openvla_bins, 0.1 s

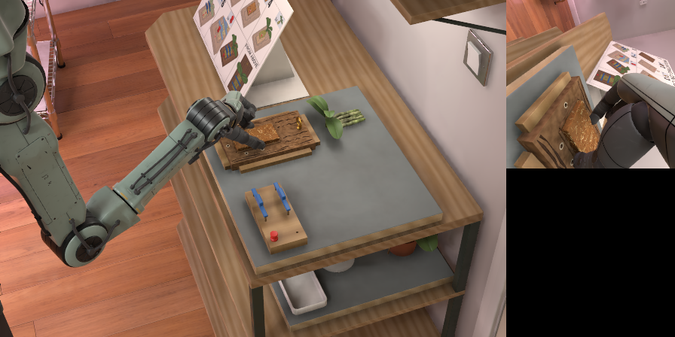R 0 -79 1918, 63 38 68, -32 -67 67, 31, tips 18 21 148, 19 89 150, 8 53 77, -14 51 68. Base. Camera 1372, -4 -70 -71

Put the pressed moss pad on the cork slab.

128 128 128 128 127 129 37 128 125 128 128 130 128 128 128 128 128 128 128 128 128 128
